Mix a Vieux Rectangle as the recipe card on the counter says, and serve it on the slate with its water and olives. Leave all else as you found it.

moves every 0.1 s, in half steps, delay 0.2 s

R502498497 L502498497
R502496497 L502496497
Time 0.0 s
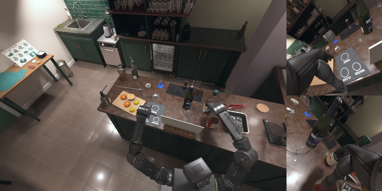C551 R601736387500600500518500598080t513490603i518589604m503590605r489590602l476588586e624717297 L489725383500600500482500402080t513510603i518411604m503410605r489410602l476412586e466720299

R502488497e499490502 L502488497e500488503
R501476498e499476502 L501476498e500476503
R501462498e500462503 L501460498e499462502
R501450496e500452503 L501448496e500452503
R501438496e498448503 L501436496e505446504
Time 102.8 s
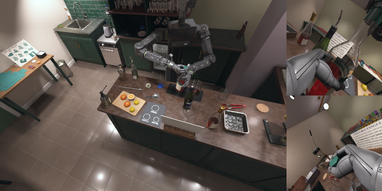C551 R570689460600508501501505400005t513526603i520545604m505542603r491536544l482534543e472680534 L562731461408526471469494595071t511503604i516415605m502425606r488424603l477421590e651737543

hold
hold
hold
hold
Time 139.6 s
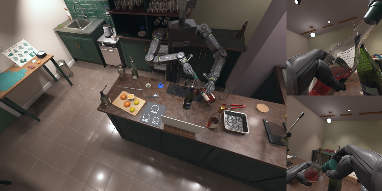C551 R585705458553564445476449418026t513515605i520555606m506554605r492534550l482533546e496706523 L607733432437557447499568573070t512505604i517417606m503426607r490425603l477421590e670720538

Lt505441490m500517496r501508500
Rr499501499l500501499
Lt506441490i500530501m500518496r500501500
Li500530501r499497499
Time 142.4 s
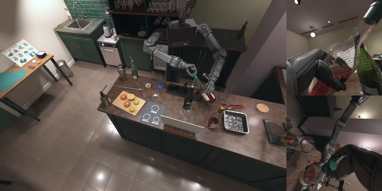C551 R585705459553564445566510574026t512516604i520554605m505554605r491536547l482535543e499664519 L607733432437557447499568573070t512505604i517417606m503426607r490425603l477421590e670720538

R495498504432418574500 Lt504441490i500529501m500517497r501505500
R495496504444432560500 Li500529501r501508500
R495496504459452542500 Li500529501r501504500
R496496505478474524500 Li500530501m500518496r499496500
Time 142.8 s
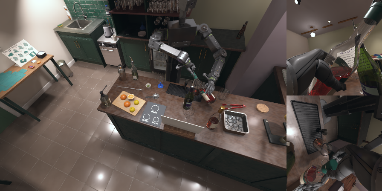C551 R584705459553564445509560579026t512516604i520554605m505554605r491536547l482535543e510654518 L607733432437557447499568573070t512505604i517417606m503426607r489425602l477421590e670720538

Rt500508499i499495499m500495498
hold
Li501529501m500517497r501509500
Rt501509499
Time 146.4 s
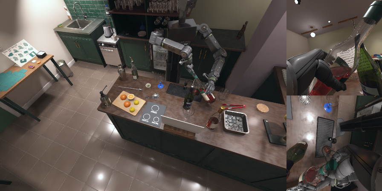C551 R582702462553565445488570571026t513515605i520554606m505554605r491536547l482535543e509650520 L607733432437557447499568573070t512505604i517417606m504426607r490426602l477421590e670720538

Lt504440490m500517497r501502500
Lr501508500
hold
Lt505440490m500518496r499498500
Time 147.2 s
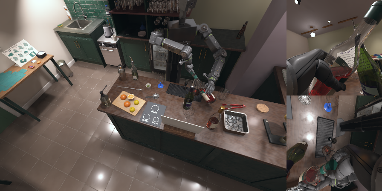C551 R582702462553565445488570571026t513515605i520554606m505554605r491536547l482535543e509650520 L607733432437557447499568573070t512505604i518417606m504426607r489423603l477421590e670720538

R489486515 Lt506440490m499518496r500504500
R483482520500502500500t500509498 L499494504500498500500r500496500
R479484522503508500500 L498494506502496504500
R478496516506520499500e490488507 L498494506507494510500r500501500
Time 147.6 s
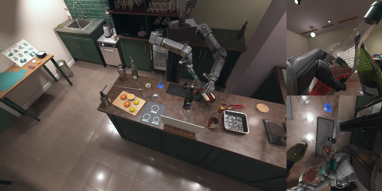C551 R581701462552565445488570571026t513515605i520554606m505554605r491536547l482535543e508649521 L607733432437557447499568573070t513505604i518417606m504426607r489425603l477421590e670720538

R483516507511534498500 L498494506513490519500i499529501m500517497r501508500
R484534498515548496500 L499496504522486528500
R486548495519558494500 L502496504527480537500m500517496r499500500
R483556493520564492500 L500496503530478544500r499495499
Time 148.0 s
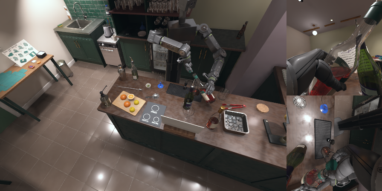C551 R578702464546567441498567574026t512515604i520554606m505554605r491536547l482535543e506647522 L607733432435555447491563577070t513505604i517417606m503426607r489425603l477421590e669722539

R483560493523566492500 L499496504533476546500
R480562493524566490500 L498496506534476549500m500517497r501504500
R480566493525566489500 L498496506535476547500t505440490r501509500
R480568493524566488500 L500498507533476546500
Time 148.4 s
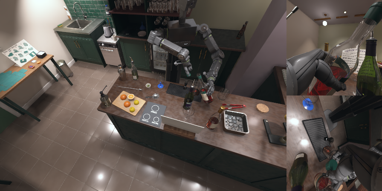C551 R575712462526573437529557577026t512515604i520554606m505554605r491536547l482535543e507650520 L607733432428547448467543584070t512505604i517417606m503426607r489422602l477421590e665727541

R479570492525564486500 L500496507531478542500m501518496r499496500
R479574492525564486500 L498496506524482535500
R477574491526564484500 L499496504518488526500
R477576491528564486500 L498494503511492515500i500529501m500518497r501509500
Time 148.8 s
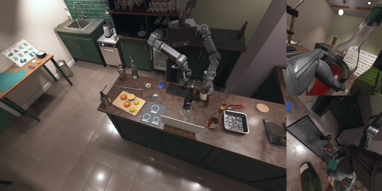C551 R571724460508581442560543567026t512515604i520554606m505554605r491536547l482535543e506656518 L607733432424537446448514584070t510505603i517417606m503426607r489423602l477421590e660732543

R477576491528564486500
R477578491528564486500 Lt511441490m500519496r501507500
R477578491526564484500 L499494504500500500500i499529501r499500500
R474580491527562483500 L501494506500500500500
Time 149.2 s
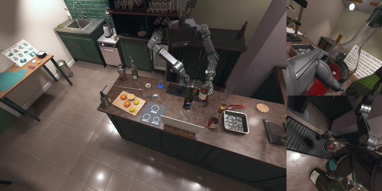C551 R568737458496589455585527545026t512515604i520554606m505554605r491536547l482535543e506663517 L607733432423534445443503582070t509505603i518417606m503426607r489424602l477421590e659733543

R475578490527562483500t501510498 Le505494494
R474580488530562482500t501509499 Lt510440489i500529501r500503500
R475580487530562482500t501510499 L498494506500500500500
R475578487529560481500
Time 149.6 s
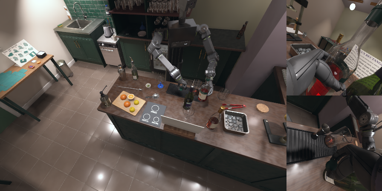C551 R563751456491596474598513515026t512515604i520554606m505554605r491536547l482535543e505673515 L607733432423533445443503582070t511505604i517417606m503426607r488424602l477421590e659733543

R475574487527558483500t501511498i499494498m500495498 Li500529501r500498500
R477570488523550485500t501512498m500494498
R483570493518538489500t501513498i499493498 Lr500501500
R490566497510526493500 L499494504t508440489i500529501m501517496r502508500
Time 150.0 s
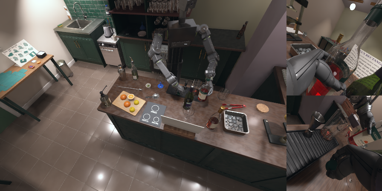C551 R560765454496600493598503481026t512515604i520554605m505554605r491536547l482535543e506684515 L607733432423533445443503582070t512504604i517417606m503426607r488423602l477421590e659733543

R494556501t501512498i499494498m500495498
R498540503501506498500t501509499i499495499m500496499 Lt509440489m501518496r500499500
R499522504 Li500529501r499496500
Lr499498500
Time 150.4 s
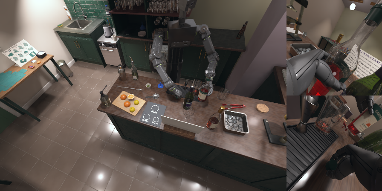C551 R558776453500600500594500467026t512515604i520554605m505554605r491536547l482535543e508693516 L607733432423533445443503582070t512505604i517417606m503426606r489425602l477421590e659733543

R499500504m500496498 Lt508440489m500517497r501508500
hold
Lm500518496r500504500
Li500529501r499496500
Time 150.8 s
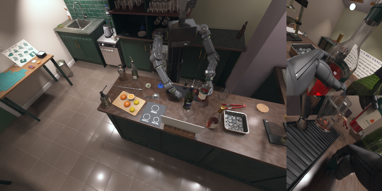C551 R558778453500600501594500467026t513515605i520554606m505554605r491536547l482535543e509695516 L607733432423533445443503582070t512505604i517417606m503426607r489425603l477421590e659733543

hold
Lr500503500
Li500528501m501517497r502508500
hold
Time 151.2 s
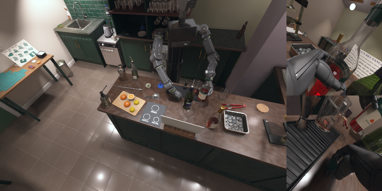C551 R558778452500600500594500467026t513515605i520554606m506554605r491536547l482535543e509695516 L607733432423533445443503582070t511504604i517417606m503426606r488422603l477421590e659733543

Li500529501m501518496r500501500
hold
hold
hold
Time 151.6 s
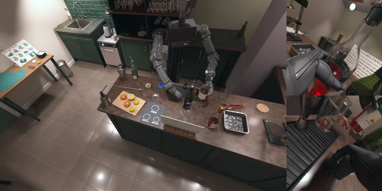C551 R558778452500600500594500467026t513515605i520554606m506554605r491536547l482535543e509695516 L607733432423533445443503582070t512504604i517417606m503426606r489424603l477421590e659733543

R498500506 Lr500503500
R501504506
R501508506
R501510506 Li500528501r500501500
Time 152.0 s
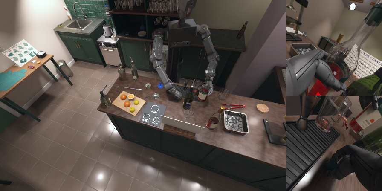C551 R558778453500600500594500467026t513515605i520554606m506554605r491536547l482535543e509695516 L607733432423533445443503582070t512504604i517417606m503426606r489424603l477421590e659733543

R501510506497500500500
R501510506
R499510504
R499510504
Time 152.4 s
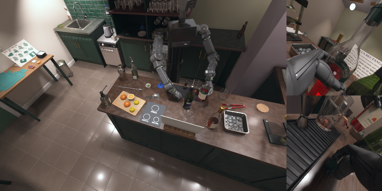C551 R558780453500600500594500467026t513515605i520554606m506554605r491536547l482535543e510697516 L607733432423533445443503582070t512504604i517417606m503426606r489424603l477421590e659733543

R499508504
R499496504 Lt509440489r499502500
R498496506t501512498
hold
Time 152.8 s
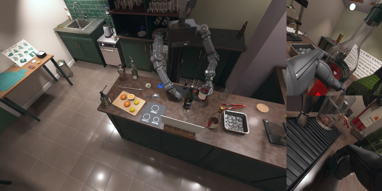C551 R558782452500600499594500467026t512515605i519554606m506554605r491536547l482535543e511698516 L607733432423533445443503582070t512504604i517417606m503426606r489424603l477421590e659733543

hold
Rm500495498
hold
Rt501510498m500496498
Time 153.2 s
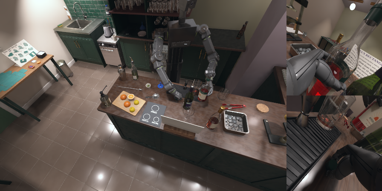C551 R558782452500600499594500467026t513515605i520554606m506554605r491536547l482535543e511698516 L607733432423533445443503582070t512505604i517417606m503426606r488424602l477421590e659733543

Rm499496499
Rt501509498
hold
hold
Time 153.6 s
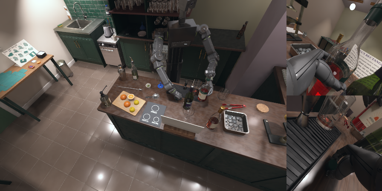C551 R558782453500600499594500467026t513515604i520554606m505554605r491536547l482535543e511698516 L607733432423533445443503582070t512505604i517417606m503426606r488424602l477421590e659733543

hold
Rt500507499i500496499m500497499
Rt500502500i500499500m500499500
Rt500499500i500501500m500501500
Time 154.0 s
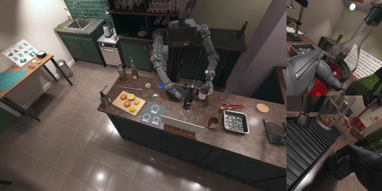C551 R558782453500600499594500467026t513515604i520554606m505554605r491536547l482535543e511698516 L607733432423533445443503582070t512505604i517417606m503426606r488424602l477421590e659733543

Rt500499500i500502500
Rt500498500i500502500m500502500
Rt500498500i500503500m500503500
Rt500495500i499508500m500507500r500500501l500500501 Lt508441490i500527502
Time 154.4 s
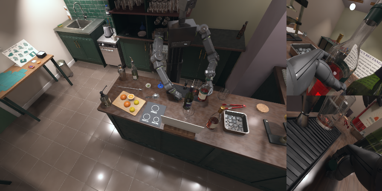C551 R558782453500600499594500467029t512513604i520556606m505555606r491536547l482535543e511698516 L607733432423533445443503582070t512505604i517417606m503426606r488424602l477421590e659733543

Rt500491500i500518499m500514500r500499504l501498502
Rt500493500i500518499r500499503l501499504
Rt500497500i500511499r500499505l500499503
Rt500502500i500501500r500499504l500500502
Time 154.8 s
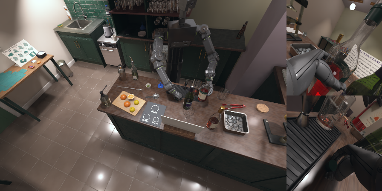C551 R558782453500600499594500467047t512507604i520568606m505565606r491535550l482533544e511698516 L607733432423533445443503582070t512505604i517417606m503426606r488424602l477421590e659733543

Ri500497500r500499504l500500501
R499494504i500496500r500500502l500500501
R498484506l500500501
R498468506501500498500t500498500i500502500m501503499r500500501l500500501
